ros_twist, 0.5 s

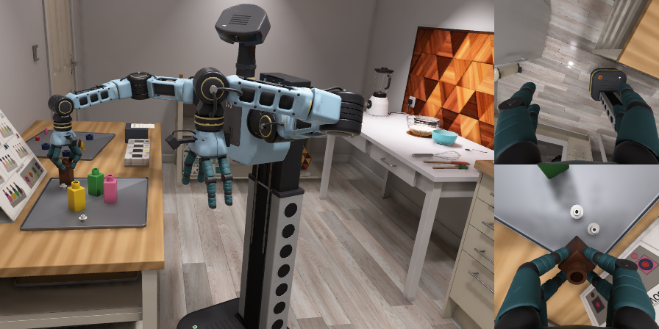R 547 -399 917, 0 0 -100, 96 27 0, 17, tips 19 -16 130, 19 17 130, -19 18 130, -19 -18 130. L 389 419 1123, 0 0 -100, 0 -100 0, 112, tips 19 66 131, 19 -66 131, -19 -66 131, -19 66 131. Base. Camera 772 1170 1482, -51 -79 -33, -85 52 7

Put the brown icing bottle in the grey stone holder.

right_twist: {linear: {x: -0.134, y: -0.115, z: 0.047}, angular: {x: 0.00, y: 0.00, z: 0.05}}
right_gripper: {position: 0.002}
right_thumb: {thumb_x: 0.001, thumb_y: 0.000, thumb_z: 0.000}
right_index: {index_x: 0.000, index_y: -0.002, index_z: -0.002}
right_middle: {middle_x: 0.000, middle_y: 0.000, middle_z: -0.001}
right_ring: {ring_x: 0.000, ring_y: 0.002, ring_z: -0.002}
left_twist: {linear: {x: 0.000, y: 0.000, z: 0.000}, angular: {x: 0.00, y: 0.00, z: 0.00}}
left_gripper: {position: 0.112}
left_thumb: {thumb_x: 0.000, thumb_y: 0.000, thumb_z: 0.000}
left_index: {index_x: 0.000, index_y: 0.000, index_z: 0.000}
left_middle: {middle_x: 0.000, middle_y: 0.000, middle_z: 0.000}
left_ring: {ring_x: 0.000, ring_y: 0.000, ring_z: 0.000}
cmd_vel: {linear: {x: 0.000, y: 0.000}, angular: {z: 0.000}}
